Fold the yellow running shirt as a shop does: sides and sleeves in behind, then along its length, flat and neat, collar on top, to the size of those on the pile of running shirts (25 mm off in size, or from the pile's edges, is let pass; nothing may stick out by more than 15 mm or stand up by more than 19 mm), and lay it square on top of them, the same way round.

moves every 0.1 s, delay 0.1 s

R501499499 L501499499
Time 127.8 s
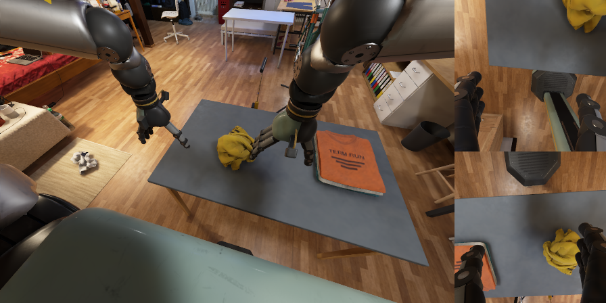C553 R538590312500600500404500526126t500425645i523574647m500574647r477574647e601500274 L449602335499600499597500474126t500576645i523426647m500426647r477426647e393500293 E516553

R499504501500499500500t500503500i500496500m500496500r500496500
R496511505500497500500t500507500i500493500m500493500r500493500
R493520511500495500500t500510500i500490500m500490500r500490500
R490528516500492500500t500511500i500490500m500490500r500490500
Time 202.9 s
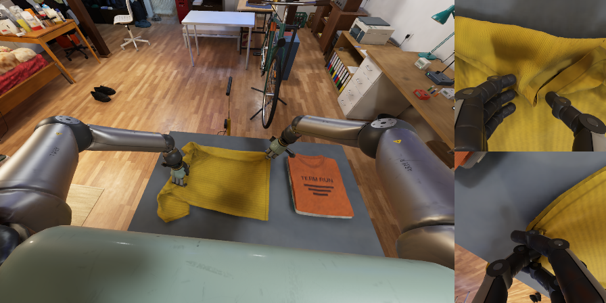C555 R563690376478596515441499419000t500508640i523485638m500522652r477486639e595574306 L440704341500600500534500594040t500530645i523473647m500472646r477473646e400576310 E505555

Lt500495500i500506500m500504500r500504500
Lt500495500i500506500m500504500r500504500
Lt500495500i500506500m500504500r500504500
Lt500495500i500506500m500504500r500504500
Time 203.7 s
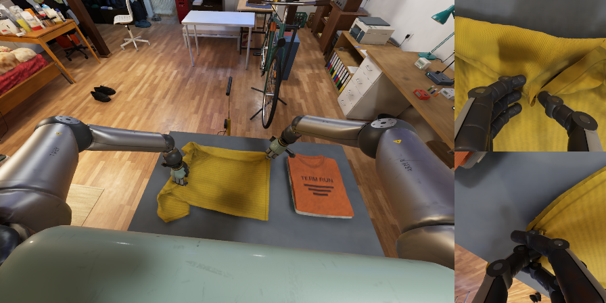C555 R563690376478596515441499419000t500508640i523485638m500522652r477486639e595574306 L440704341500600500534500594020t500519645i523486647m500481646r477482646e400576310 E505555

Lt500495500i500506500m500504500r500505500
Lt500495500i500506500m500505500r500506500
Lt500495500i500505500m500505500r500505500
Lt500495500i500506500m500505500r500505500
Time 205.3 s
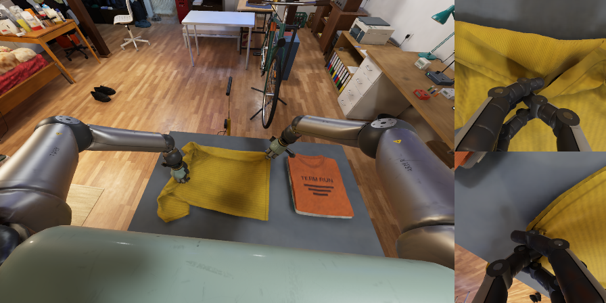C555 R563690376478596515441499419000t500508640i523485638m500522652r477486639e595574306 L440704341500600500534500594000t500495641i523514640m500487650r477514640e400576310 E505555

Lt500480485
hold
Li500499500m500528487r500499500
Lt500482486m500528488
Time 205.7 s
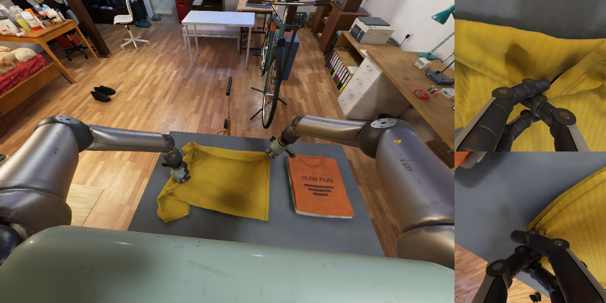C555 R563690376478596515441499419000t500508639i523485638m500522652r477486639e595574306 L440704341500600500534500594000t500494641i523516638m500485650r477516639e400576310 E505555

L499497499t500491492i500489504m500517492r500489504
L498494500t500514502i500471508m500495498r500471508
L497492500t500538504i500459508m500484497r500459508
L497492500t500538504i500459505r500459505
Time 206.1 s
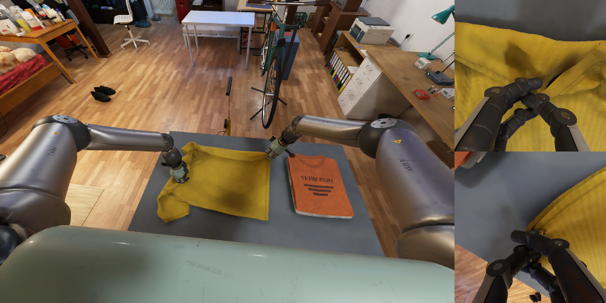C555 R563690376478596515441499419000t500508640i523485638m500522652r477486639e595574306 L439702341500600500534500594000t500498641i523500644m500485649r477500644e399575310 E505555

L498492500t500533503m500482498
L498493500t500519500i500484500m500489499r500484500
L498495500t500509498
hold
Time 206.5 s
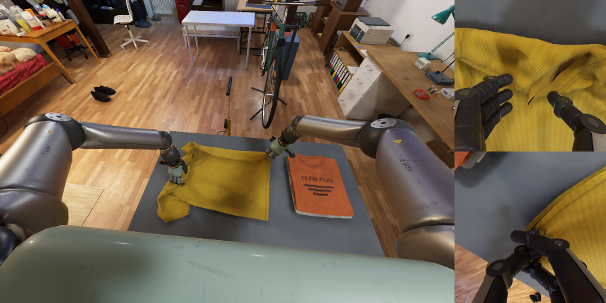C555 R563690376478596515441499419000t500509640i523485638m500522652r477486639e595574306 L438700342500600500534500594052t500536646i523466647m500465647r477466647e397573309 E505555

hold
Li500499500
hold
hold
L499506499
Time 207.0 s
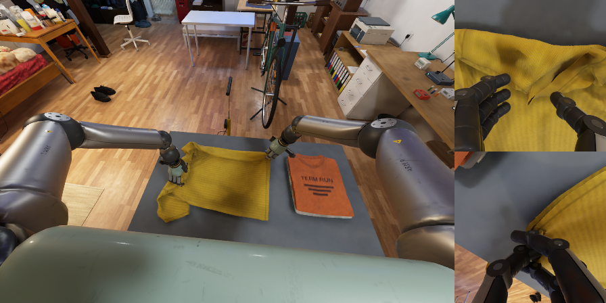C555 R563690376478596515441499419000t500508640i523485638m500522652r477486639e595574306 L438699342500600500534500594055t500538645i523464647m500465647r477465647e397573309 E505555

L498512500
L497514500
L497513500
L498508499
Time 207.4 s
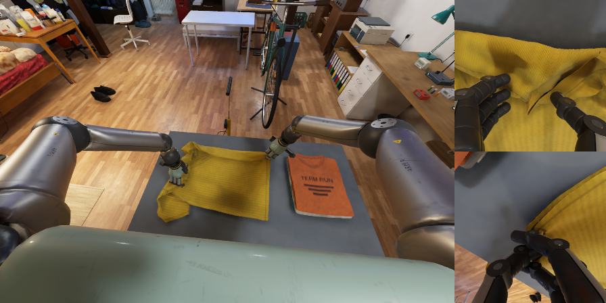C555 R563690376478596515441499419000t500508640i523485638m500522652r477486639e595574306 L436705342500600500534500594055t500538645i523464647m500465647r477465647e399577309 E505555

hold
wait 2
Lt500498500i500502500m500502500r500502500
Lt500495500i500505500m500505500r500505500
hold
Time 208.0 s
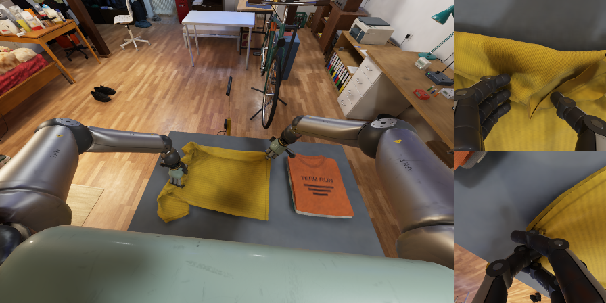C555 R563690376478596515441499419000t500508640i523485638m500522652r477486639e595574306 L436706342500600500534500594055t500537645i523464647m500465647r477465647e399577309 E505555

Lt500495500i500505500m500505500r500505500
Lt500495500i500505500m500505500r500505500
Lt500495500i500505500m500505500r500505500
Lt500495500i500505500m500505500r500506500
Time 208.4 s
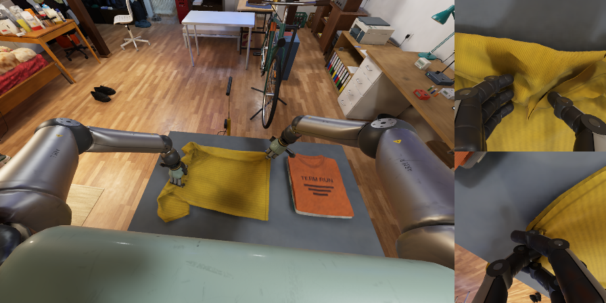C555 R563690376478596515441499419000t500508640i523485638m500522652r477486639e595574306 L436706342500600500534500594045t500533645i523469647m500470647r477470647e399577309 E505555

Lt500494500i500505500m500505500r500506500
Lt500494500i500505500m500505500r500506500
Lt500494500i500505500m500505500r500506500
Lt500494500i500505500m500505500r500506500
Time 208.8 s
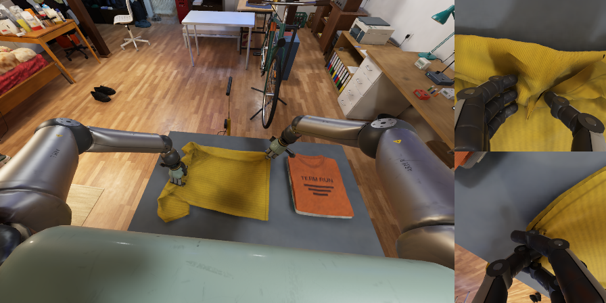C555 R563690376478596515441499419000t500509640i523485638m500522652r477486639e595574306 L436706342500600500534500594034t500528645i523475647m500475647r477477647e399577309 E505555

Lt500494500i500506500m500505500r500506500
Lt500494500i500506500m500505500r500506500
Lt500494500i500506500m500506500r500506500
Lt500494500i500506500m500506500r500506500
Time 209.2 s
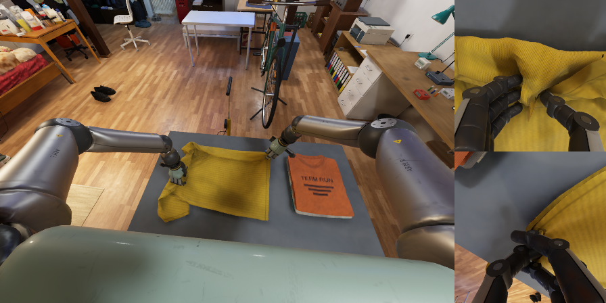C555 R563690376478596515441499419000t500508640i523485638m500522652r477486639e595574306 L436706342500600500534500594023t500522645i523481647m500480647r477483647e399577309 E505555

Lt500494500i500506500m500506500r500506500
Lt500494500i500506500m500506500r500506500
Lt500494500i500506500m500506500r500506500
Lt500493499i500506499m500506499r500506499
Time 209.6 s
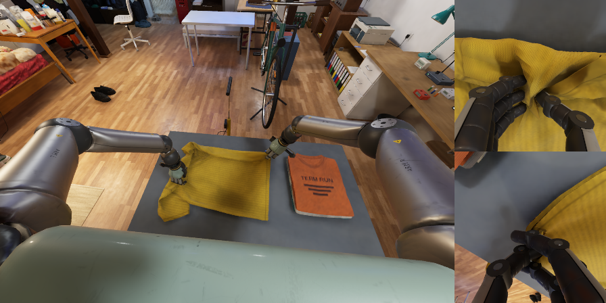C555 R563690376478596515441499419000t500508640i523485638m500522652r477486639e595574306 L436706342500600500534500594010t500516646i523488647m500487647r477490647e399577309 E505555

Lt500493499i500506499m500506499r500507499
Lt500493499i500506499m500506499r500506499
Lt500496500i500505500m500506500r500506500
Lt500498499i500505500m500507499
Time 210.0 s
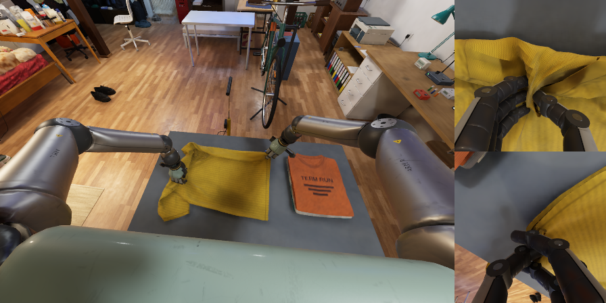C555 R563690376478596515441499419000t500509639i523485638m500522652r477486639e595574306 L436706342500600500534500594004t500512646i523493647m500490647r477495647e399577309 E505555

Li500506500m500508499
Lt500496498i500504499m500504498r500502499
Lt500483493i500506497m500509496r500508496
Lt500472485i500511493m500515492r500513492
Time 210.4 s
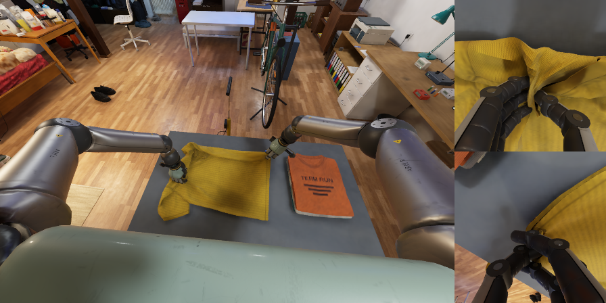C555 R563690376478596515441499419000t500508640i523485638m500522652r477486639e595574306 L436706342500600500534500594004t500514646i523497647m500493648r477498647e399577309 E505555

Lt500464478i500516491m500520490r500518490
L500500499t500466479
Lt500470480i500512493r500509495
Lt500473482i500509495r500503499
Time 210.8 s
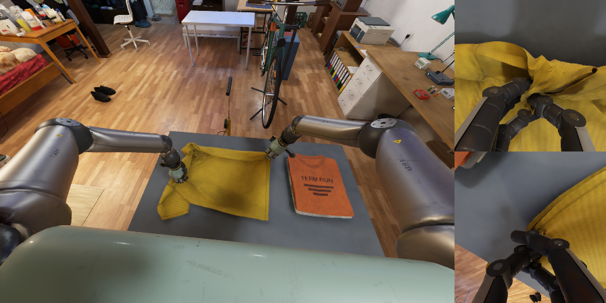C555 R563690376478596515441499419000t500508640i523485638m500522652r477486639e595574306 L436706342500600500534500594000t500505643i523504643m500487649r477513639e399577309 E505555

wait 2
Lm500526488
hold
L499496499500500499500
L498492499
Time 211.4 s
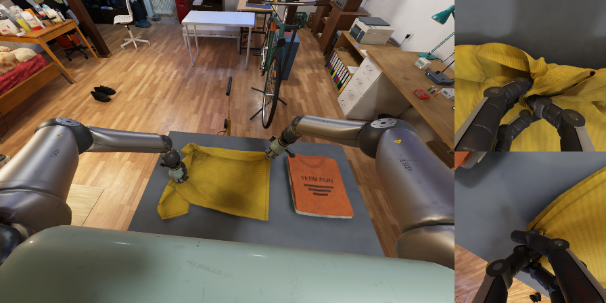C555 R563690376478596515441499419000t500508640i523485638m500522652r477486639e595574306 L436706342500600500534500594000t500504643i523505642m500487649r477514639e399577309 E505555

L498487500500500498500
L497483501499500498500e495489500
L495482502499500498500e494486500
L493483502499500497500
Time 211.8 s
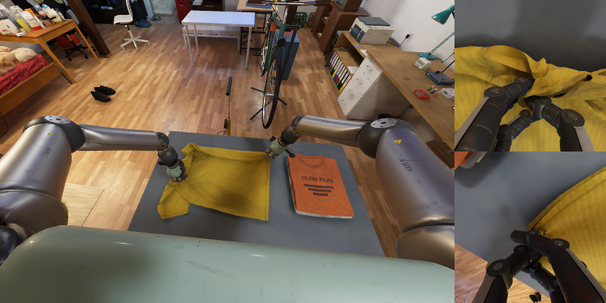C555 R563690376478596515441499419000t500508640i523485638m500522652r477486639e595574306 L435701342502600500534500594000t500503643i523506642m500486649r477514639e396574308 E505555

L490485503498500495500
L487486504498500494500
L485488504497500493500
L485489505497500493500
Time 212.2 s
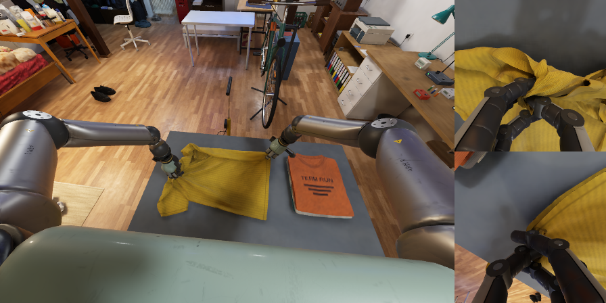C555 R563690376478596515441499419000t500509639i523485638m500522652r477486639e595573306 L430694344510599497534500594000t500503642i523507642m500486649r477514639e389568305 E505555

L485490505498500494500
L485491505498500494500
L488492504498500495500
L491494503499500496500
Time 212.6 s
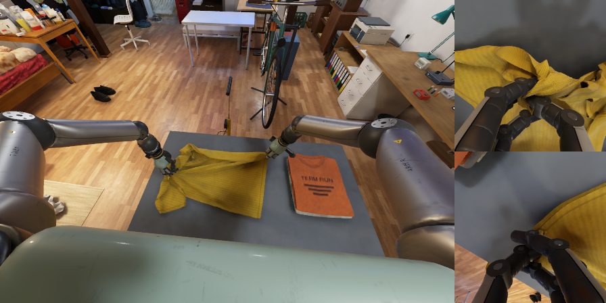C555 R563690376478596515441499419000t500508640i523485638m500522652r477486639e595573306 L424690347520598493534500594000t500503642i523507641m500486649r477514639e386567302 E505555

L496496501
L499498499
hold
hold
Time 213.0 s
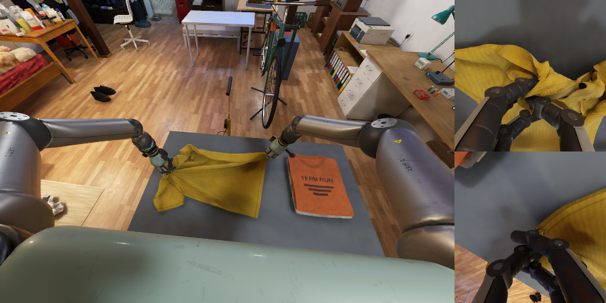C555 R563690376478596515441499419000t500508640i523485638m500522652r477486639e596573306 L422689347523597492534500594000t500503642i523507641m500486649r477514639e385566301 E505555

hold
L498500499500500499500
L496500499t500481488i500502499m500525490r500498501
L494500500499500499500t500486492i500499501m500521492r500495503
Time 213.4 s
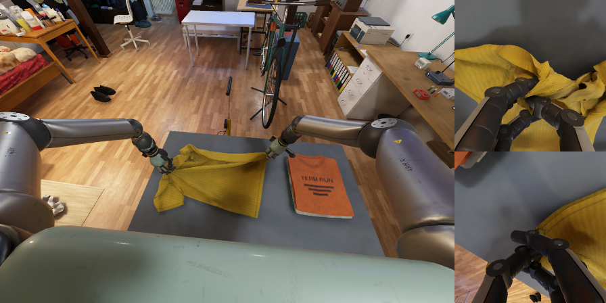C555 R563690376478596515441499419000t500509639i523485638m500522652r477486639e595573306 L422689347523597492534499594000t500502642i523507641m500486649r477514639e385567301 E505555

L494500500499500499500t500492496i500496502m500518494r500492505
L495501500500500499500t500495497i500495502m500517494r500492504
L495500500500500499500t500496498i500496502m500515495r500493504
L495500499500500498500t500497499i500496502r500495503
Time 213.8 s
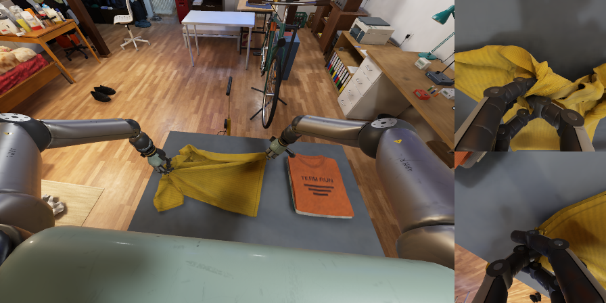C555 R563690376478596515441499419000t500508640i523485638m500522652r477486639e595573306 L419690348525596491534500594000t500503643i523504643m500486650r477509642e385567301 E505555

L495500499t500498499m500513495r500496502
L494500500499500499500t500499500i500497502m500513496
L494500500499500499500r500497501
L496500500500500498500i500498501m500512496
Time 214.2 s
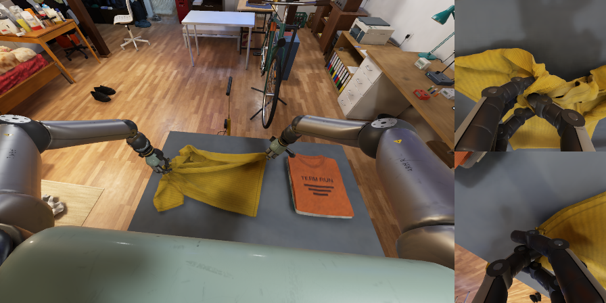C555 R563690376478596515441499419000t500508640i523485638m500522652r477486639e596573306 L417691348527596490534500594001t500505644i523501645m500486650r477505644e385568301 E505555

L496500500t500498499
Lr500498501
L499499499t500498499
hold
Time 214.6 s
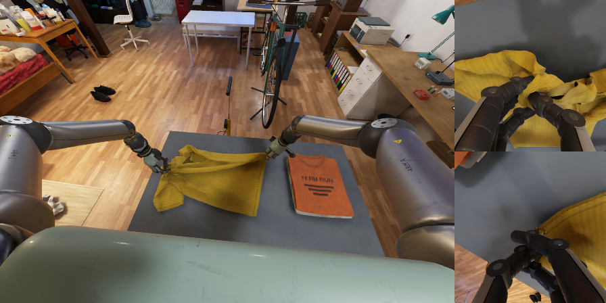C555 R563690376478597515441499419000t500508640i523485638m500522652r477486639e596573306 L415691348529595490534499594001t500506644i523499646m500487650r477504645e385568301 E505555

hold
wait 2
L498499499499500500500t500498499i500499500m500510496r500498501
L496500500
L495501500500500499500t500499499r500497501
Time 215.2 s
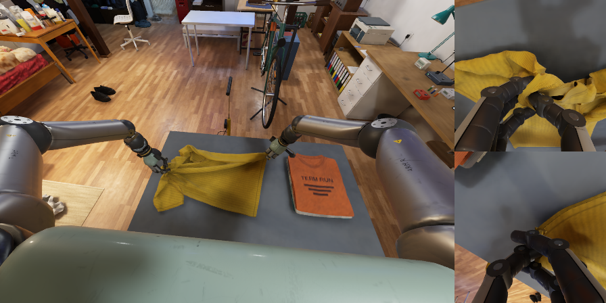C555 R563690376478596515441499419000t500508640i523485638m500522652r477486639e595573306 L414691349529595490534500594001t500506644i523499646m500487650r477504645e385569301 E505555

L495501500t500499500
L495500500
L496500499500500499500
L495500500
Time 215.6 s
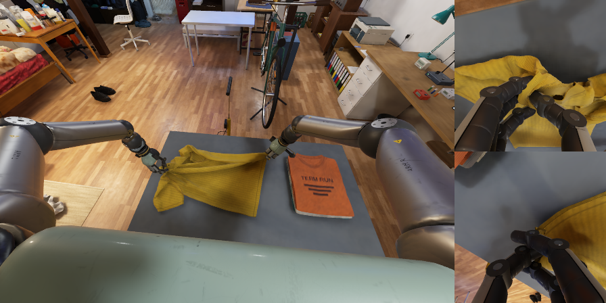C555 R563690376478597515441499419000t500508639i523485638m500522652r477486639e596573306 L412692349530595490534500594002t500508645i523498646m500488649r477502645e386570301 E505555

L495500500
L496500500r500499501
L495501500
L495501500500500499500
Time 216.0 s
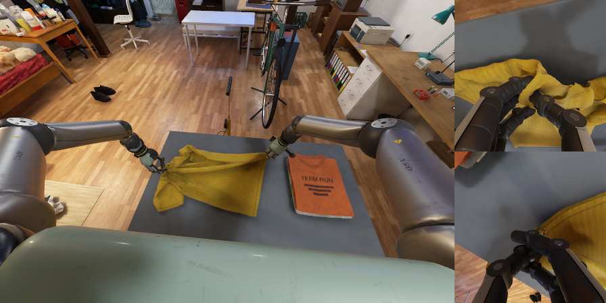C555 R563690376478597515441499419000t500508640i523485638m500522652r477486639e595573306 L409693350531595489534499594002t500508645i523498646m500488649r477502645e386570301 E505555

L495500500
L495500500
L495500500499500500500
hold
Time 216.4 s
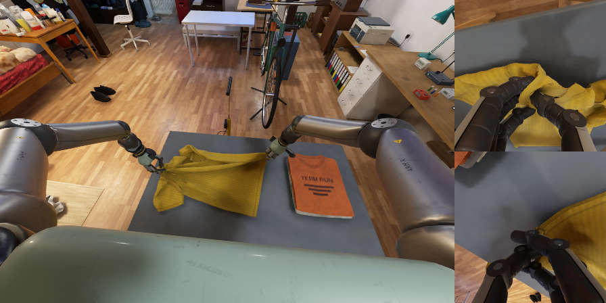C555 R563690376478597515441499419000t500509640i523485638m500522652r477486639e596573306 L407694350532594489534499594002t500509645i523498646m500488649r477502645e387571302 E505555

hold
hold
hold
hold
hold
